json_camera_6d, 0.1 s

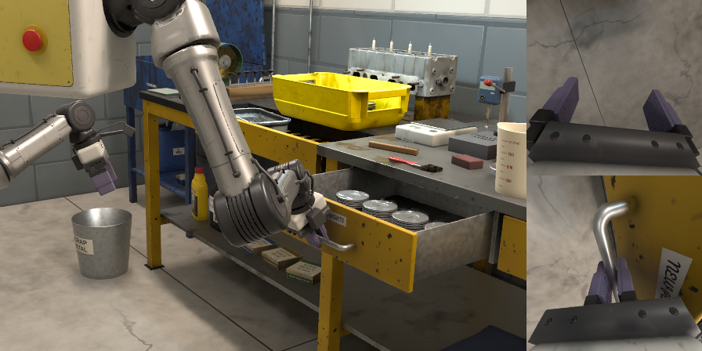R 121 141 1483, 40 76 51, 71 -61 36, 12. L -377 17 1596, 37 88 28, 18 23 -96, 94. Base. Camera 1213, 2 -96 -27
{"right": {"position": [0.121, 0.141, 1.483], "rotation": [-0.580, -0.218, 0.785, 0.710, -0.608, 0.356], "gripper": 0.012}, "left": {"position": [-0.377, 0.017, 1.596], "rotation": [0.911, -0.405, 0.075, 0.181, 0.231, -0.956], "gripper": 0.094}, "base": [0.000, 0.000, 0.000]}

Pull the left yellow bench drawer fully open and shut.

{"right": {"position": [0.085, 0.153, 1.459], "rotation": [-0.581, -0.220, 0.784, 0.722, -0.584, 0.371], "gripper": 0.000}, "left": {"position": [-0.377, 0.018, 1.596], "rotation": [0.911, -0.405, 0.075, 0.181, 0.231, -0.956], "gripper": 0.094}, "base": [0.000, 0.000, 0.000]}
